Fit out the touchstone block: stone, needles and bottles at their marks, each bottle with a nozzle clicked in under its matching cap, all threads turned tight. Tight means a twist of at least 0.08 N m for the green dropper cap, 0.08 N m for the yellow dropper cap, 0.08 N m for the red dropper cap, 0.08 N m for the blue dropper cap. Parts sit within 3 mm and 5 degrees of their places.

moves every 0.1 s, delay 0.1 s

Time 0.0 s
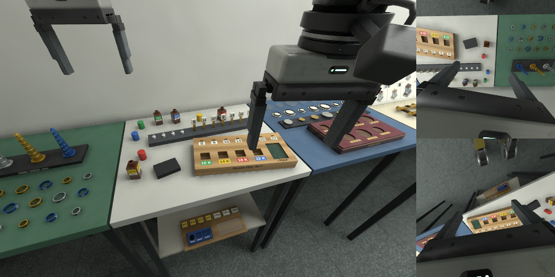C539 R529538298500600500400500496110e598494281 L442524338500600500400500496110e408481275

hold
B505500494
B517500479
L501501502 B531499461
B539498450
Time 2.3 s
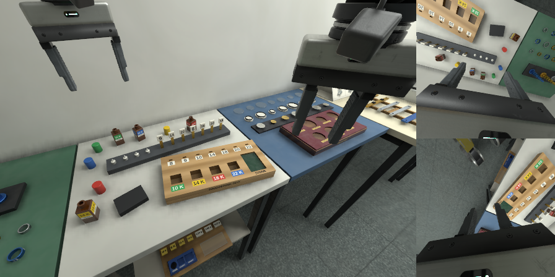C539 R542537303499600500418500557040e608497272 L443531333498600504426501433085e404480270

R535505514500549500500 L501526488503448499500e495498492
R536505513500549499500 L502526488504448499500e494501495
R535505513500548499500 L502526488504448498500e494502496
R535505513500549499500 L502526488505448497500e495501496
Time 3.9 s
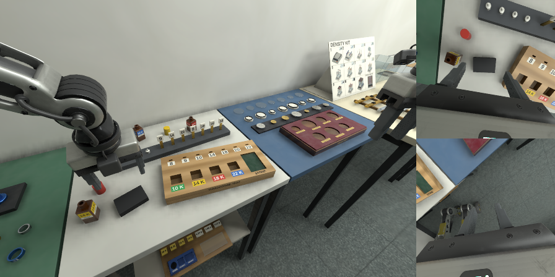C539 R594556322500600500600500504040e622513256 L446581312487598516583502556085e406482275

R500506500 L500525499e495522516
L500516500e494516510
L499507500500499500500
L500501500
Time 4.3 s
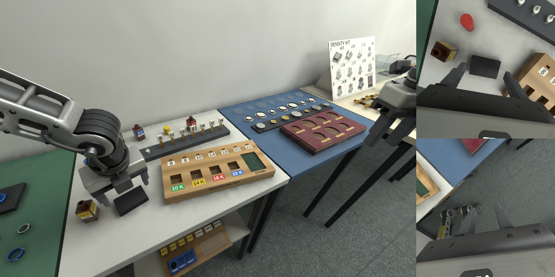C539 R594558322500600500600500504040e622513256 L446591312487598516578500563085e405489280

hold
hold
hold
R496494500500499500520 L499491500e491501494
R490490500500496500500 L498481500500501499500e482503488
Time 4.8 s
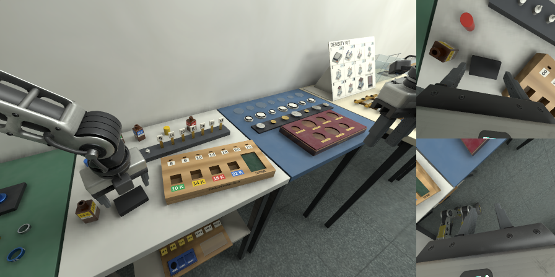C539 R594558322500600500600500504040e622513256 L446590312486598516577501564085e403489279

R478495498500491501500 L493472500499502499500e473506482
R467502497499486502500 L487468501499504500500e468511478
R460506497499483502500 L477471502498507499500e461521473
R458506498500482502500 L467475502497510499500e459530469
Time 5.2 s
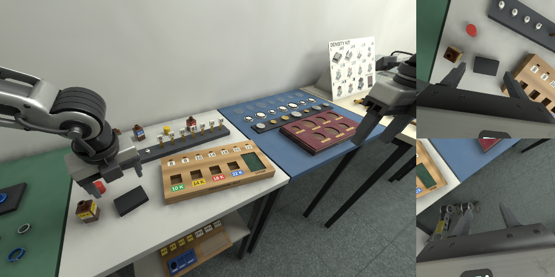C539 R583557321498600499598502520060e620510260 L442578312488598516580500560085e389495269

R458506497500482502500 L459480502496512499500e462536468
R459506497500482502500 L455483502496513499500e469534468
R459506497500482502500 L454484502496514499500e477523468
R458506497500482502500 L454484502495515499500
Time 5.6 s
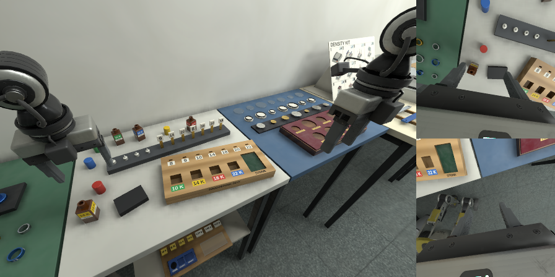C539 R565560320496600499589504546060e614506268 L423569313493599512590501544085e375508255

R458506497500482502500 L454484503495515499500
R459506497499483502500 L454484503496514499500
R459506497499483502500 L454483502496514499500
R459506497500482502500e477493522 L455484502496514499500
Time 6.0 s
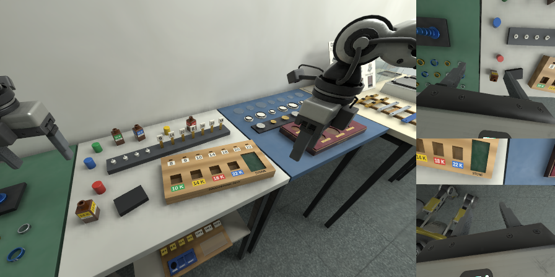C539 R546562318494600496573507568060e606503279 L403562314497600506597501523085e371513246

R459506497500482502500e475493522 L458486502496513499500
R459506497500482502500e474496522 L464489502497512499500
R459506498500482503500e472499522 L477498502498508500500
R459507498500483503500e471500521 L490506501
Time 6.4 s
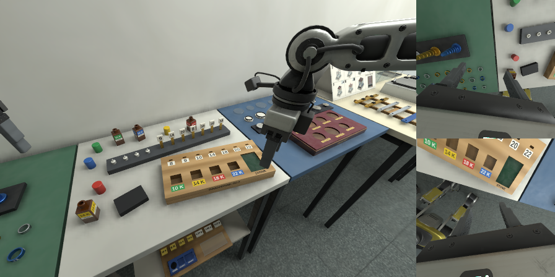C539 R528565317493600494550508586060e594501289 L386556315501600501600499505085e371514245

R458506497501483503500 L497505500
R458506497501482503500 L499502500500500500500
R459506497501482503500
R459506497501483503500
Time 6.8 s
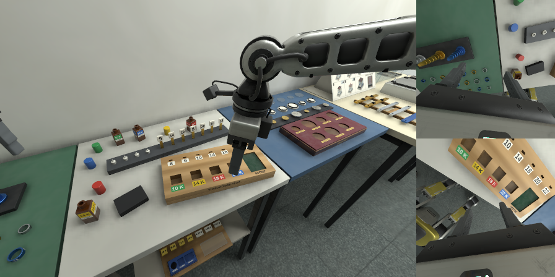C539 R509568316491599493525509596060e580502298 L384558315500600500600500504085e370515245

R459506497501483503500 L501500500
R459506497502482503500
R458506498502482504500
R458506497501483504500e464508508
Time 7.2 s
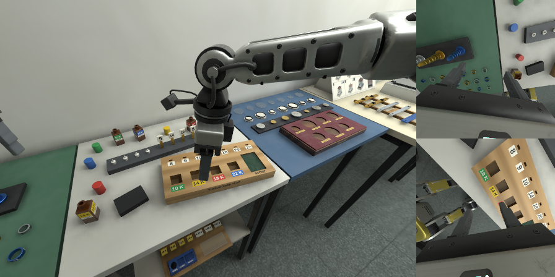C539 R491571314489599492498508600060e564506303 L385558315500600500600500504085e370515245

R459506497501483503500e464506505
R459506497501482503500
R459506497501482503500
R459506497502483503500
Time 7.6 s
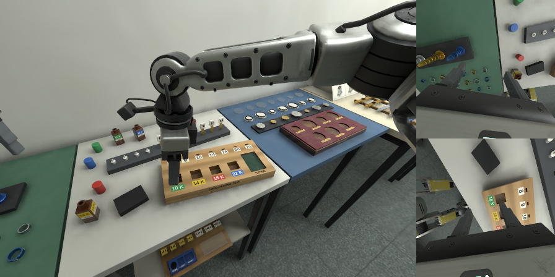C539 R472573313486598489470506595060e548510305 L385558315500600500600500504085e370515245

R459506497502483504500
R459507497501483504500
R464512498501485503500
R470517498501487502500
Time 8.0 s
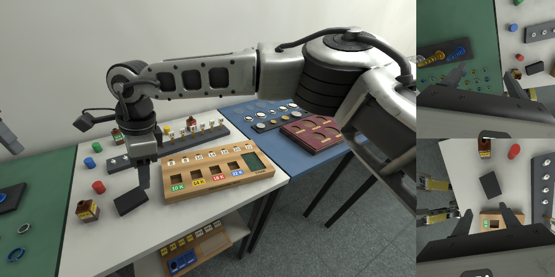C539 R454576312485598487447503584060e531516303 L385558315500600500600500504085e370515245

R479523499501491502500
R488528499501495501500
R495526500501498501500
R497519500
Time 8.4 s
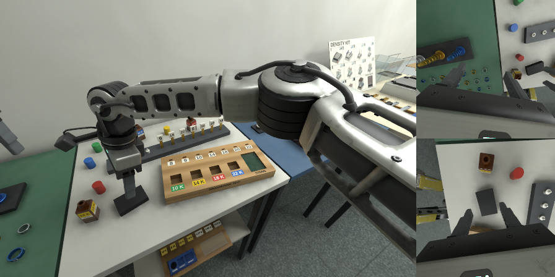C539 R446587311484598486437501577060e524524301 L385558315500600500600500504085e370515245

R500510500
R500503500500500500500
hold
hold
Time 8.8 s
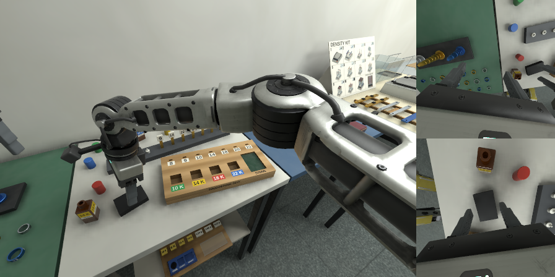C539 R446591311484598487436500577060e524525301 L385558315500600500600500504085e370515245

hold
R500508499
R500515499
R500517500
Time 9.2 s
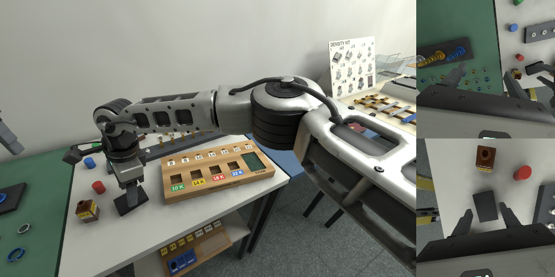C539 R446594311484598487437500577060e523527301 L385558315500600500600500504085e370515245

R500515500
R500509500
R500503500
hold
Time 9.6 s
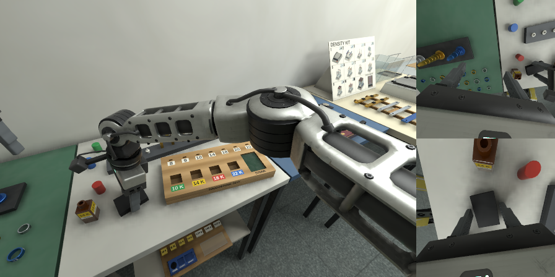C539 R446598311484598487437500577060e523529301 L385558315500600500600500504085e370515245

R500500500500500500485
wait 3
R500500500500500500494
hold
hold
R501490500
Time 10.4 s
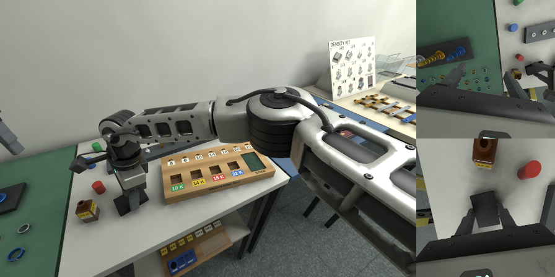C539 R446598311484598487437500577049e523529301 L385558315500600500600500504085e370515245

R503479500500501500500
R508472503500506500500
R516471506500511499500
R527478510500518498500
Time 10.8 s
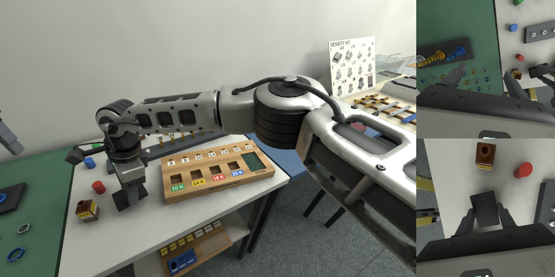C539 R448589312483598488441500581049e528522303 L385558315500600500600500504085e370515245

R536488513500524498500e535480508
R543496515501528497500e539480506
R546499516501530497500e539484504
R547500516500531497500e539485501
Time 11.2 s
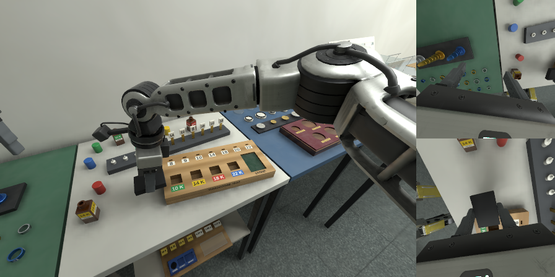C539 R465585317484599495476501597049e545515306 L385558315500600500600500504085e370515245

R548500517500531497500
R548500517501531498500
R548500516501531499500
R548500516501531500500
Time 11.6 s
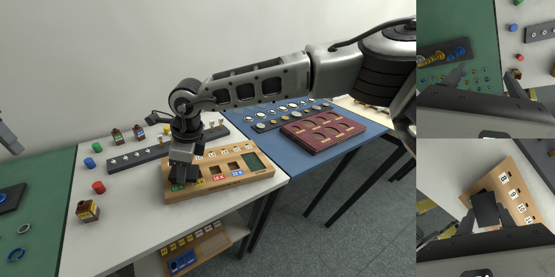C539 R486585325487599503523500597049e562509304 L385558315500600500600500504085e370515245

R547500517501531500500
R547499517501531501500
R547500516502531502500e533492487
R547500516502531502500e532492485
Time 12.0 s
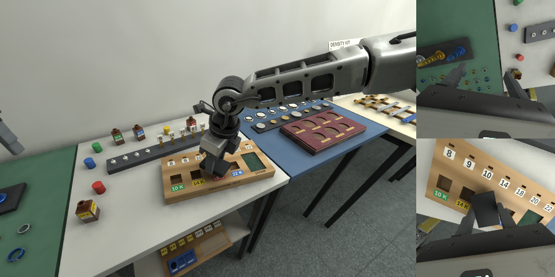C539 R507585332488599511565499576049e578506299 L385558315500600500600500504085e370515245

R547500516502530502500e528496486
R545500515502529502500
R539501513502526501500
R526505509501517500500
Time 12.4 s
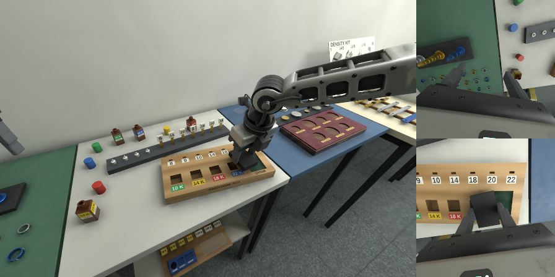C539 R527585339492598518592500539049e590505293 L385558315500600500600500504085e370515245

R512509505501508500500
R504507502
hold
hold
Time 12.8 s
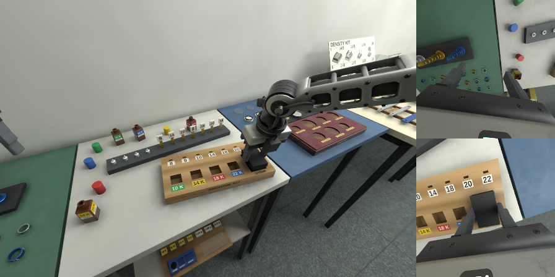C539 R532588341494598520596500528049e591506293 L385558315500600500600500504085e370515245

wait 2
R499501499
R498503499
R499505500
R500505500
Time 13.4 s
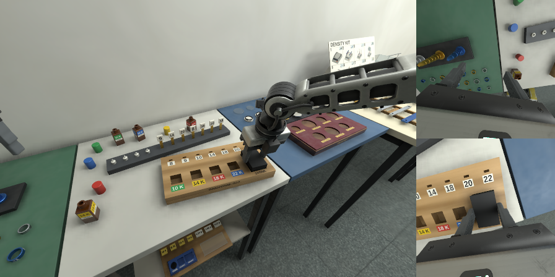C539 R532590341494598520596500529049e591507294 L385558315500600500600500504085e370515245

hold
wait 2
R500501500
R500502500
R500502500
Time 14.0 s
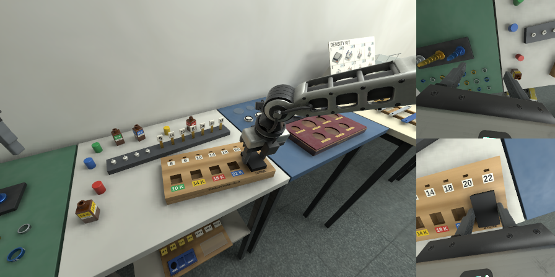C539 R532591341494598520596500529049e590507294 L385558315500600500600500504085e370515245

R500501500500500500510
hold
hold
hold
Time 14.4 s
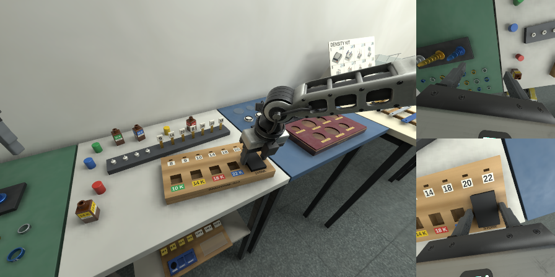C539 R532591341494598520596500529059e590507294 L385558315500600500600500504085e370515245

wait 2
R500490501
R499480503500500501467
R495473509503499502500
R491472518506498502500
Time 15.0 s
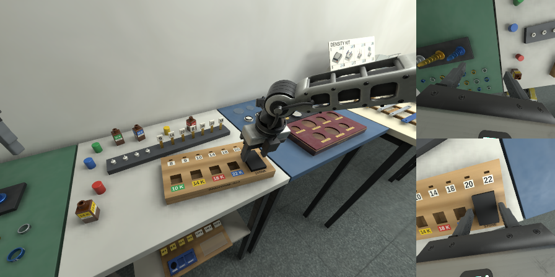C539 R532585342493598521596501529028e591505293 L385558315500600500600500504085e370515245

R486478530509497503500e490493503
R481487541512495505500e486500508
R478494548515494506500
R476497551516495506500
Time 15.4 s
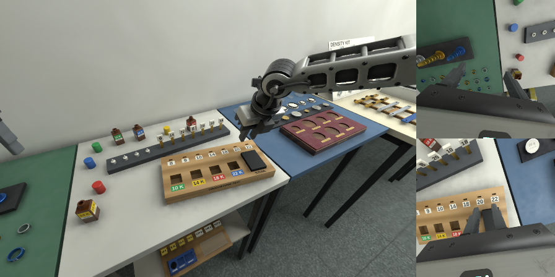C539 R525577357486593535594502535026e586505296 L385558315500600500600500504085e370515245

R475498552517495507500
R475498552517494507500
R477498549516494507500
R479499544515495506500e479516511
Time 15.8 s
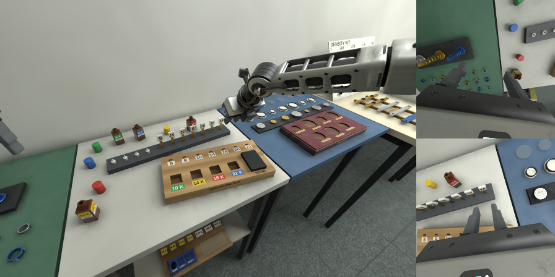C539 R514576379473580554590501543026e577513302 L385558315500600500600500504085e370515245

R486504529510497504500e484513508
R494509513505498502500
R499508504
R500503501501500500500
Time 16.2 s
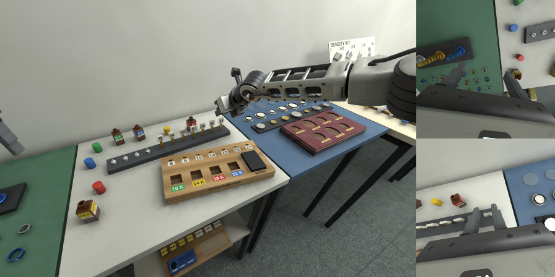C539 R509579390467571562588501547026e573518304 L385558315500600500600500504085e370515245

hold
hold
R500500500
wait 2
R500509500
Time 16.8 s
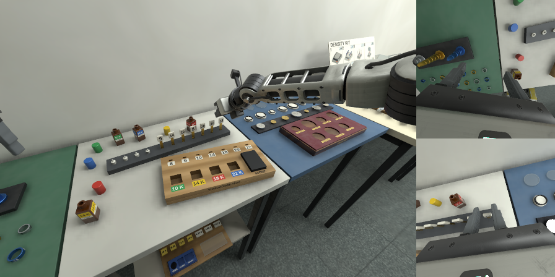C539 R509579390467571563589500546026e573518304 L385558315500600500600500504085e370515245

R499517500500501500500
R500520500
R500517500
R500510500
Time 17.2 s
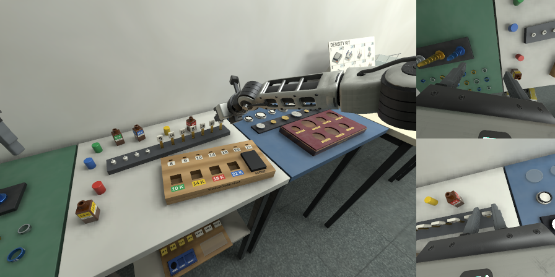C539 R509586390468571563589500546026e571521305 L385558315500600500600500504085e370515245

hold
hold
R500500500500500500490
hold
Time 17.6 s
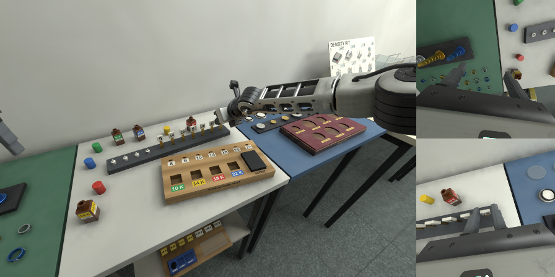C539 R509587390468571563589500546021e571522305 L385558315500600500600500504085e370515245

R500500500500500500496
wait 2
R500492499
R500483498
R500477492500501500500
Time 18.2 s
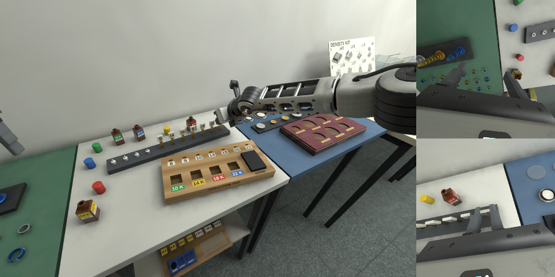C539 R509585390468571563589500546019e572520304 L385558315500600500600500504085e370515245

R500477483500503500500
R501484470500505500500e514477491
R501492459500506500500e516480490
R501496455499507500500e516488491
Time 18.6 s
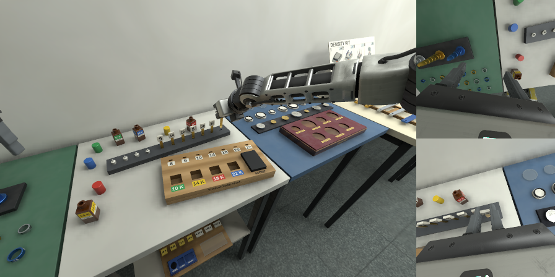C539 R509576380471570565591500541019e578511301 L385558315500600500600500504085e370515245

R501498454499508500500e514492492
R500499458500507500500e510495494
R500501464500506500500e507497496
R500505478
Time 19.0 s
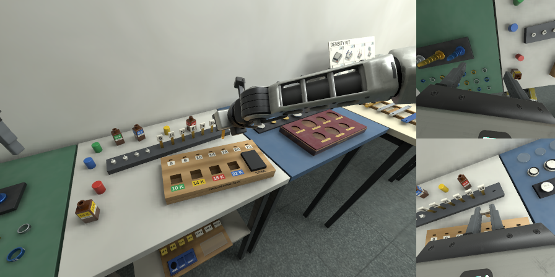C539 R509575361478570568595500531019e583508298 L385558315500600500600500504085e370515245

R500509490
R500508497
hold
hold
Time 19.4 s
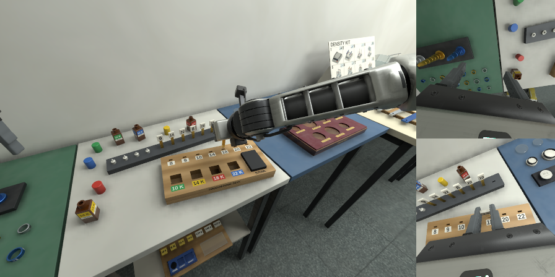C539 R509578356479571568596500529019e584510298 L385558315500600500600500504085e370515245

hold
R500500500500501500500
hold
R500500500500500500500
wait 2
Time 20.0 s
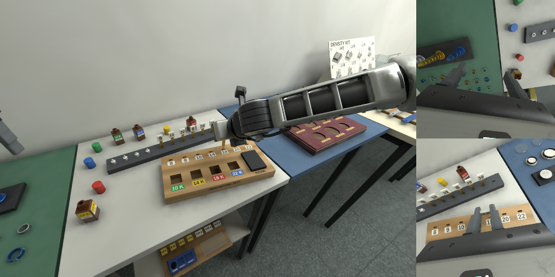C539 R509578356480571568596500529019e583510298 L385558315500600500600500504085e370515245

R500502500
R500504500
R500506500
R500506500
R500504500
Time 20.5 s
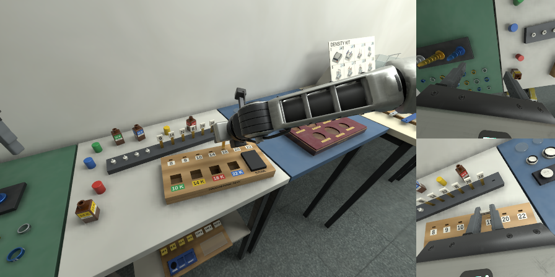C539 R509580356480571568596500529019e583511299 L385558315500600500600500504085e370515245

hold
hold
hold
R500504500
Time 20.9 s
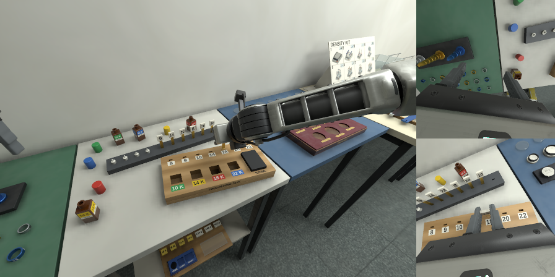C539 R509580356480571568596500529019e583512299 L385558315500600500600500504085e370515245

R500508500
R500509500
R500507500
R500504500
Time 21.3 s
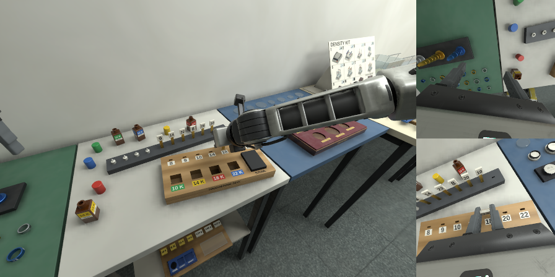C539 R509584356480571568596500529019e583514300 L385558315500600500600500504085e370515245

hold
hold
R500500500500500500510
R500500500500500500508
hold
